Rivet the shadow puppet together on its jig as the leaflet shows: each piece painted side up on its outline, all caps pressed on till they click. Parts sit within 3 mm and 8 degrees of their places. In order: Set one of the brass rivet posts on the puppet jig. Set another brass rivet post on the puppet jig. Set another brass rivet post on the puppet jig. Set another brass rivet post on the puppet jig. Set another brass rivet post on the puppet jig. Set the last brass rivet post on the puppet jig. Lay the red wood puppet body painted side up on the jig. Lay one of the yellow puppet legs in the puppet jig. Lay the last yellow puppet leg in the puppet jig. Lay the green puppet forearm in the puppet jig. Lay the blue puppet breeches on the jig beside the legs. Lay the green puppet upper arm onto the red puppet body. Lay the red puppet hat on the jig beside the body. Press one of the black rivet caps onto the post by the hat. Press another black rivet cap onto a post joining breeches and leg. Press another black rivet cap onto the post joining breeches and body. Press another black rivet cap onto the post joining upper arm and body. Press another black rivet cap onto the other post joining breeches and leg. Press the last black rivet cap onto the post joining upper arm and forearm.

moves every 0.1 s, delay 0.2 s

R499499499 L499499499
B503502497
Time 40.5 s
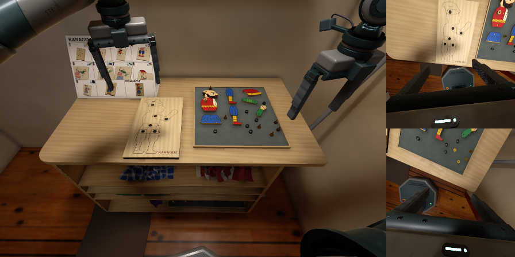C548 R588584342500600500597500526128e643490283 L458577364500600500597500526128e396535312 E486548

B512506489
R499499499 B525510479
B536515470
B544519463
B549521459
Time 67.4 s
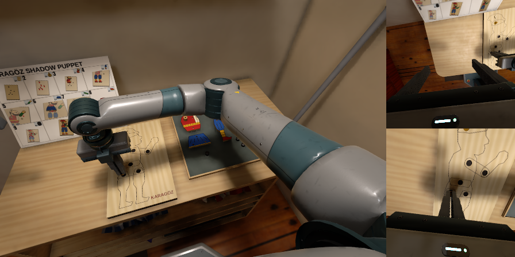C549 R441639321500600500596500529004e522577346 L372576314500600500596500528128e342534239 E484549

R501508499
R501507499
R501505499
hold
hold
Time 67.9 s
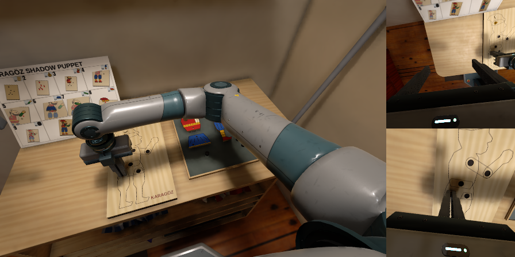C549 R441642321500600500596500529004e523579345 L372576314500600500596500528128e342534239 E484549

R501500500500500500519
hold
hold
hold
R501497499
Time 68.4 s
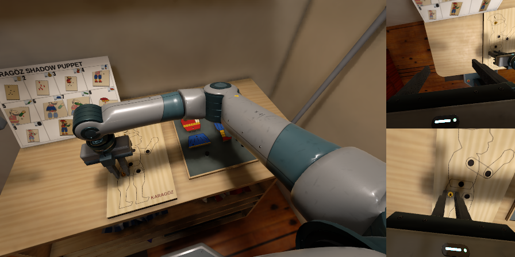C549 R441643321500600500596500529023e523579345 L372576314500600500596500528128e342534239 E484549

R501491499
R501483499
R501476500
R502472500
R506475501
R514482503
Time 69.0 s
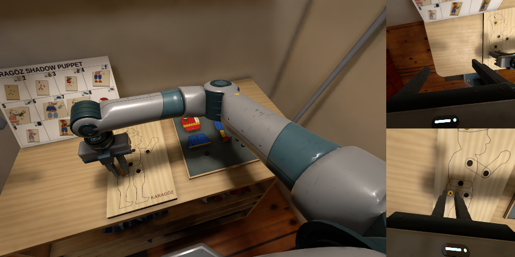C549 R441638321500600500596500529023e522576346 L372576314500600500596500528128e342534239 E484549

R528490508
R541495513e539497513
R554497518e552498515
R563498521e562498515
R568499522e569498513
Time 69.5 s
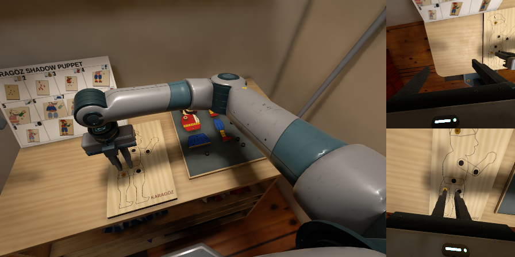C549 R450632324500600500596500529023e533574350 L372576314500600500596500528128e342534239 E484549

R570499523e572500509
R571499523e572499505
R572500523e574499501
R572500523e576495498
R572500523
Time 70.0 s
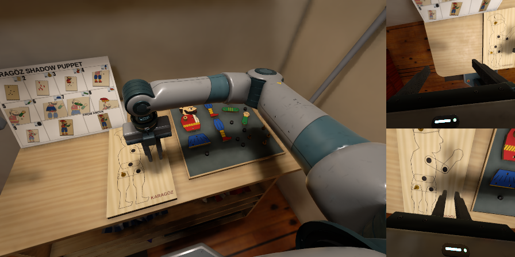C549 R476632333499600500596501529023e561573354 L372576314500600500596500528128e342535239 E484549

R572499523
R571499523
R571499523
R571499523
R572499524
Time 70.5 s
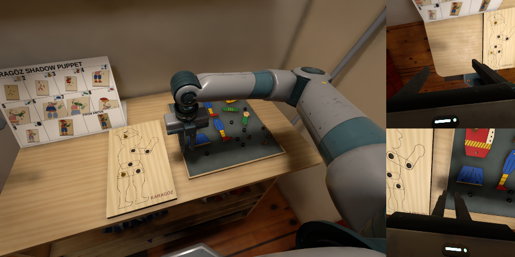C549 R503632343499600500596501529023e591571350 L372576313500600500596500528128e341535238 E484549

R572499524
R572500523
R572500523e560486466
R572500523
R571500523
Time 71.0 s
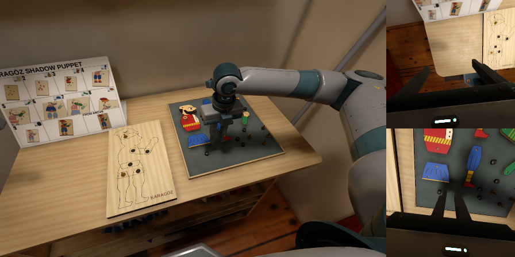C549 R530632353499600500596501529023e617567339 L372576314500600500596500528128e341535239 E484549

R566503522
R559507519
R546510515
R533510511
R520507506
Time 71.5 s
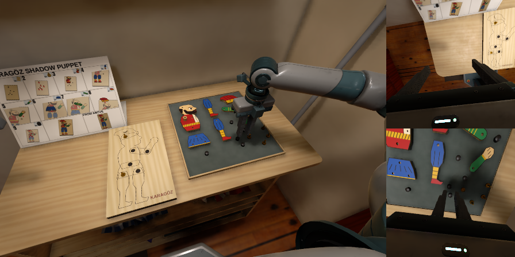C549 R557634363499600499596501529023e634563326 L372576314500600500596500528128e341534239 E484549

R510504502
hold
hold
hold
hold
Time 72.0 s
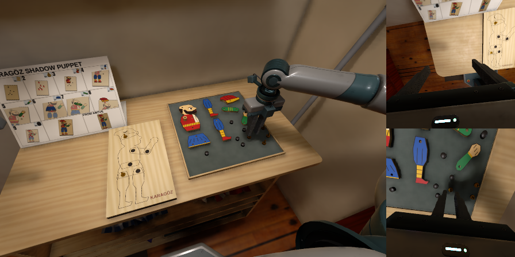C549 R562636364500600500596500529023e637563323 L372576314500600500596500528128e341534239 E484549

hold
hold
R499499499
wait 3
R499504501
R499508503
R499513503
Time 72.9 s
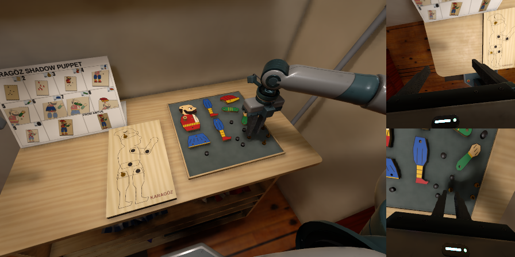C549 R562636364500600500596500529023e637563323 L372576314500600500596500528128e341534239 E484549

R499515503
R500514501
R500511500
hold
hold
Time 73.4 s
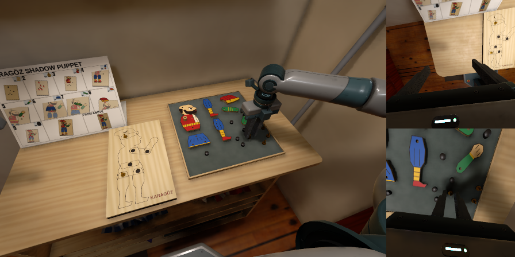C549 R562642365500600500596500529023e636566324 L372576314500600500596500528128e341534239 E484549

hold
hold
R500499499500500500476
hold
hold
hold
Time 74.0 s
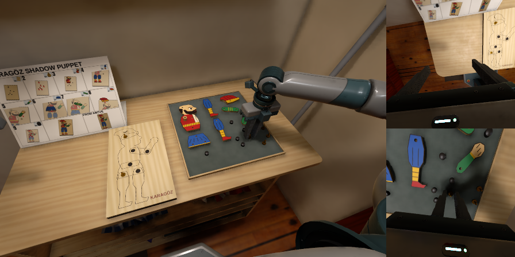C549 R562642365500600500596500529005e636566324 L372576314500600500596500528128e341534239 E484549

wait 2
R500490499
R500480499
R500469500
R500465499e500485503
R495470497
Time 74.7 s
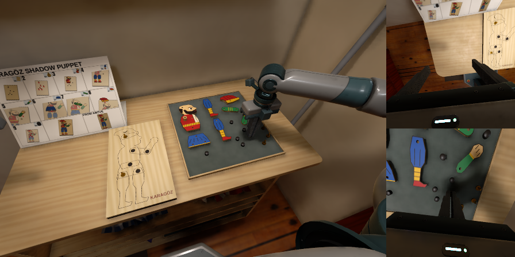C549 R562638365500600500596500529004e636564324 L372576314500600500596500528128e341534239 E484549

R488478495
R474487492
R460493488
R447497485
R440498482
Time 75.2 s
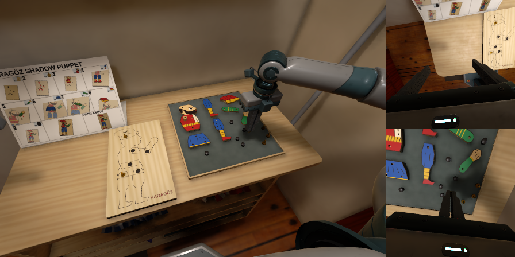C549 R555630364500600500596500528004e632562328 L372576314500600500596500528128e341534239 E484549

R436499481
R434499480e447508535
R433499480
R433499480
R433499480
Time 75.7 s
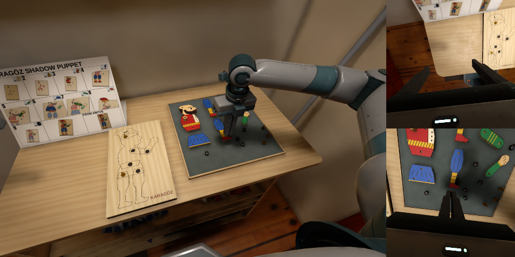C549 R531630357500600500596500528004e614565341 L372576314500600500596500528128e341534239 E484549

R433499480
R433499480
R434499480
R433499479
R434499480e431504513
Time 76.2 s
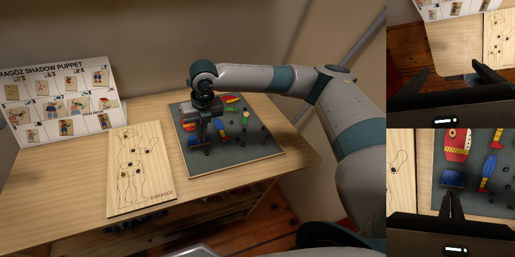C549 R504630349501600500596500529004e589569351 L372576313500600500596500528128e341535239 E484549

R434499480e431502510
R434499480
R434499480
R434498480
R434499480
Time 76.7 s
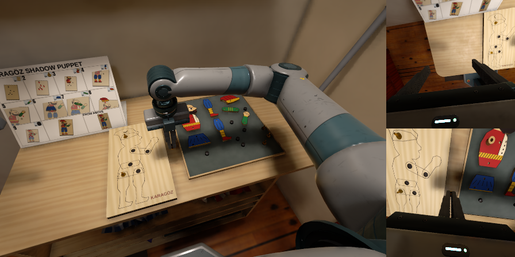C549 R478630341501600499596499528004e561570355 L372576313500600500596500528128e342534239 E484549

R434500480
R437505481
R443510483
R456514486
R469514490
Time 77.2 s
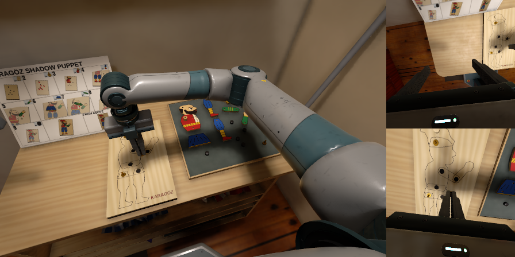C549 R451631333501600499596499529004e535571352 L372576314500600500596500528128e342534239 E484549

R483510494
hold
hold
R500500499
hold
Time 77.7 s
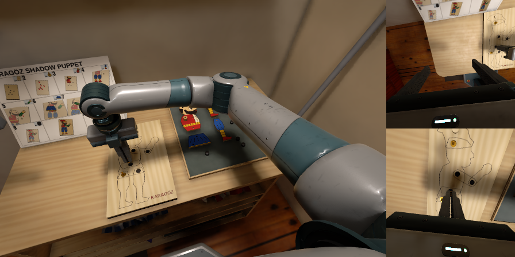C549 R445635331500600500596500529004e528574349 L372576314500600500596500528128e342534239 E484549

hold
hold
hold
R502499500
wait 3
R502505499
R502510499e500503499
R501513499
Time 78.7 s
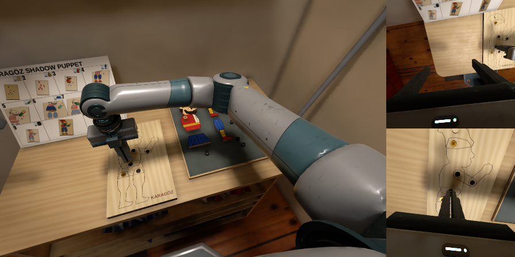C549 R445635331500600500596500529004e528574349 L372576314500600500596500528128e342534239 E484549

R501513499
R501511499
R501509499
R501507500
R501507500
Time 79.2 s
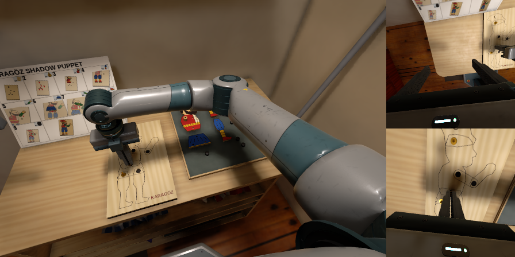C549 R445640331500600500596500529004e528576348 L372576314500600500596500528128e342534239 E484549

hold
hold
hold
hold
R501500499501500500520
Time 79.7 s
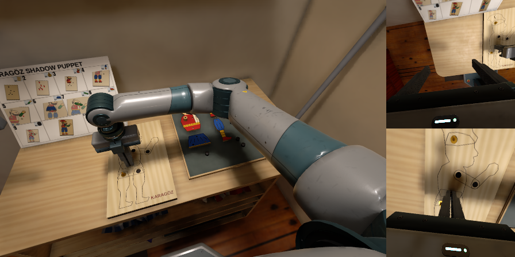C549 R445642331500600500596500529004e528577348 L372576314500600500596500528128e342534239 E484549

hold
hold
hold
R501495499
R501487500
R501479500
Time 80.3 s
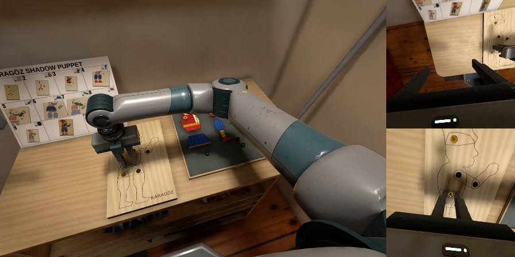C549 R445642331500600501596500529024e528577348 L372576314500600500596500528128e342534239 E484549

R501472500
R504473500
R510478501
R521486502
R535492506
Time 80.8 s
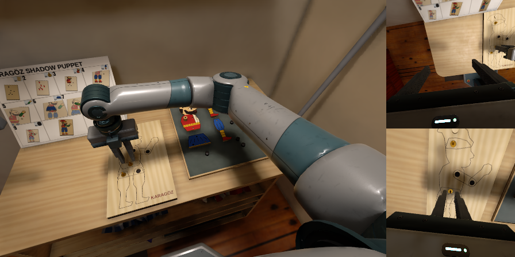C549 R446634331500600501596500529024e529573349 L372576314500600500596500528128e342534239 E484549

R549496508
R560498510e557500511
R566499511499500500500e565498510
R569499511e568498507
R570500511
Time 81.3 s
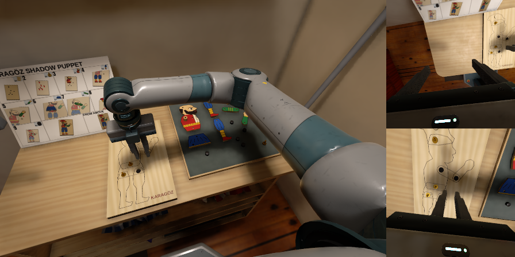C549 R464632335499600501596500529024e546572353 L372576314500600500596500528128e342534239 E484549

R570500511
R570500512
R570499512
R570499512
R570499511
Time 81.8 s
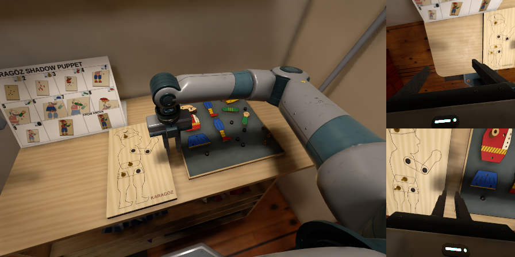C549 R490632340499600500596501529024e574572354 L372576313500600500596500528128e342535238 E484549

R570499511
R570499511
R570500512e568489474
R570500512
R570500512
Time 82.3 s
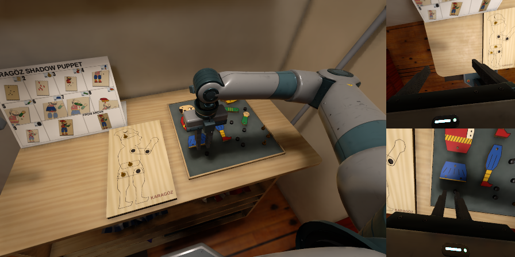C549 R517632345499600500596501529024e602570346 L372576313500600500596500528128e341535238 E484549

R570499512
R571499511
R570499511
R570499511
R570499512
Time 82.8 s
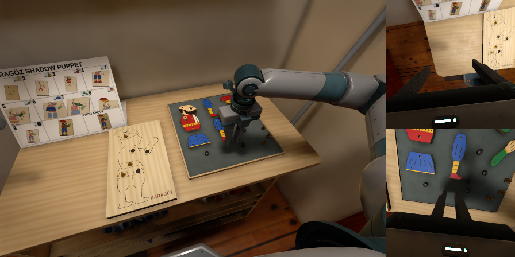C549 R544632350499600500596501529024e627565332 L372576314500600500596500528128e341535239 E484549

R568502511
R564506510
R554509509
R541510507
R527509504
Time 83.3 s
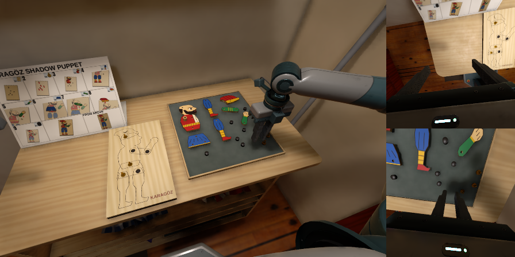C549 R569634355499600499596501529024e644560315 L372576314500600500596500528128e341535239 E484549

hold
hold
R502500500
hold
hold
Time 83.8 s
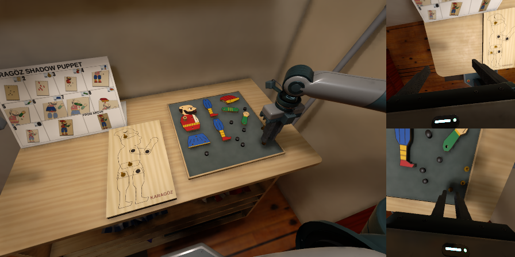C549 R576636357500600500596500529024e647560311 L372576314500600500596500528128e341535239 E484549

hold
hold
R499499499
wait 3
R499504501
R498508503e497500505
R498513503
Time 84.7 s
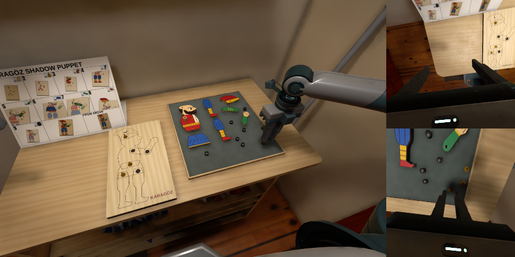C549 R576637357500600500596500529024e647560311 L372576314500600500596500528128e341535239 E484549

R499515502
R500513501
R500511500
hold
hold
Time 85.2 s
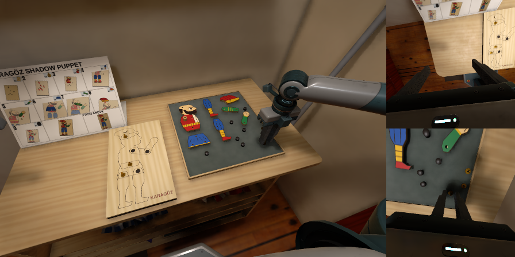C549 R575642358500600500596500529024e646561312 L372576314500600500596500528128e341535239 E484549

hold
R500500499
hold
hold
R500499499501500500476
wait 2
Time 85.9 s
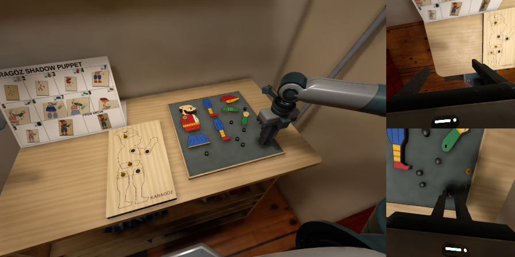C549 R575643358500600500596500529022e646561312 L372576314500600500596500528128e341535239 E484549

R500500499500500500500
hold
hold
R500490499
R500480499
R500469500
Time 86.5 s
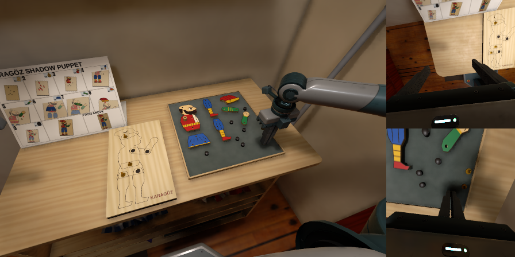C549 R575642358500600500596500528004e646561312 L372576314500600500596500528128e341535239 E484549

R499464499
R495469499
R487477498
R473487497
R458494496
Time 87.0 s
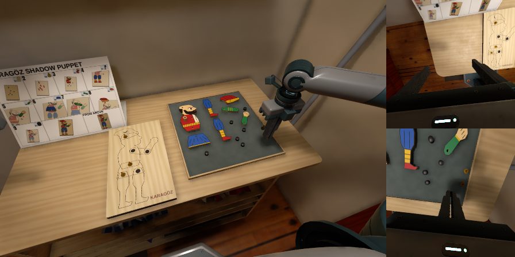C549 R574631358500600500596500528004e646558313 L372576314500600500596500528128e341535239 E484549

R443497495
R433498494e455511547
R427499494
R424499493
R424499493
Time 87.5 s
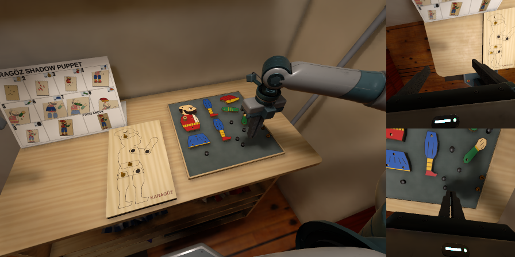C549 R553630356500600500596500528004e633562327 L372576314500600500596500528128e341535239 E484549

R424499493
R423499493
R423499492e429508537
R423499492
R424499493
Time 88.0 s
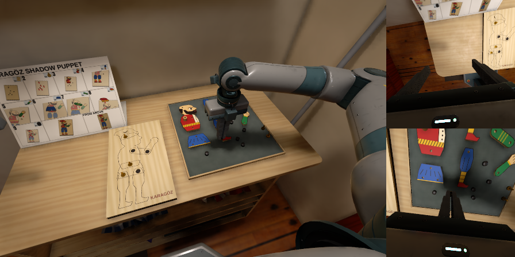C549 R523630354500600500596500528004e607567344 L372576314500600500596500528128e341534239 E484549

R424499493
R424499493
R424499493
R424499493
R424498493e424500506
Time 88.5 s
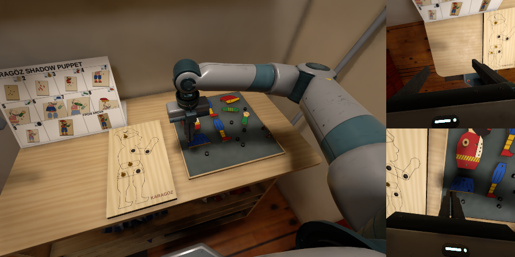C549 R493630351501600500596499528004e577569354 L372576313500600500596500528128e341535238 E484549

R424498493e424498502
R424498493e424497498
R425500493e427497494
R430505494e431501490
R438510495
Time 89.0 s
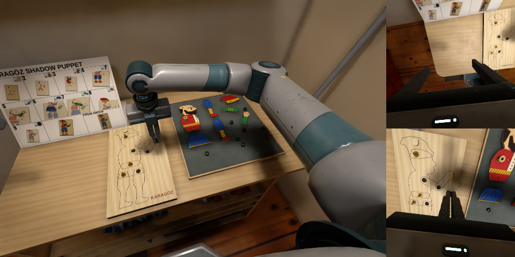C549 R463630348501600500596499528004e547569354 L372576313500600500596500528128e342534239 E484549

R453514496
R467514497
R482510498
hold
R498502499
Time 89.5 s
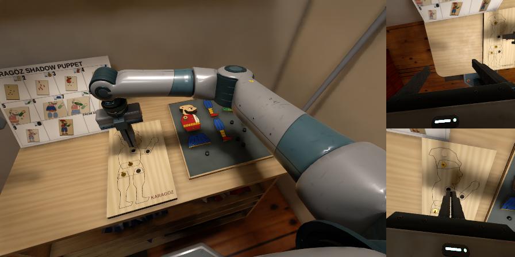C549 R445634347501600500596499528004e529570350 L372576314500600500596500528128e342534239 E484549

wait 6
R502499499
hold
hold
hold
R502504500
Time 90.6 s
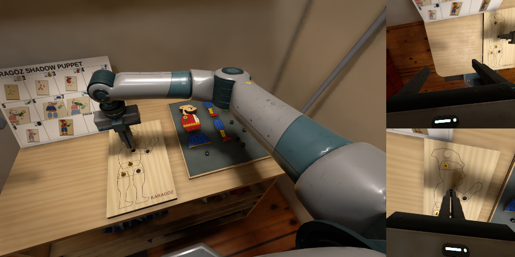C549 R444635347500600500596500529004e529571350 L372576314500600500596500528128e342534239 E484549

R502510500
R502513500
R501513500
R501510499
R501509499
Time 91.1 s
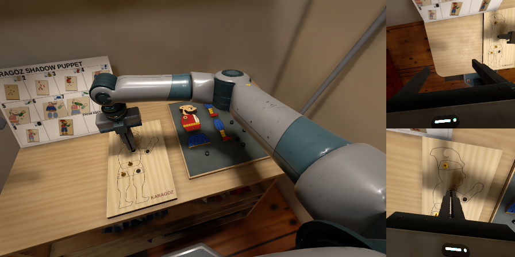C549 R444639347500600500596500528004e529573349 L372576313500600500596500528128e342534239 E484549

R501508499
R501507499
hold
hold
hold
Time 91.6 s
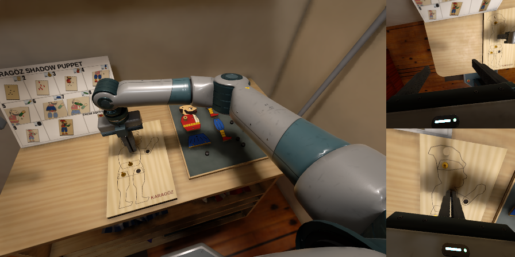C549 R444642347500600500596500529004e529575349 L372576314500600500596500528128e342534239 E484549

hold
R501500500500500500519
hold
hold
R501499499
R501494499
